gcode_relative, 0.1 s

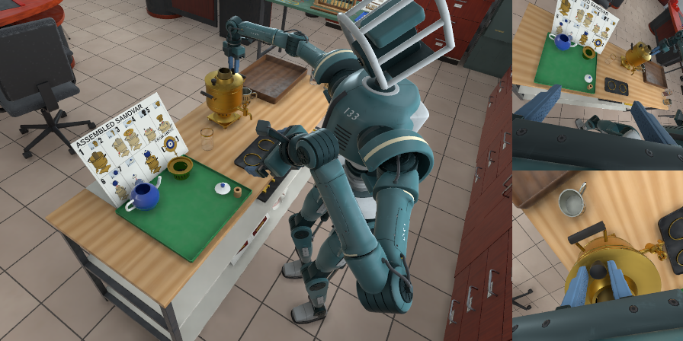R 362 -708 267, -1 0 -100, -56 83 0, 32. L 373 171 533, 28 -69 -66, -69 -62 36, 110. Base. Camera 514 726 1056, -15 -68 -72, -99 14 7

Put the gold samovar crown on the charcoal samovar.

T1 G91 G1 X0.1 Y0.0 Z13.1
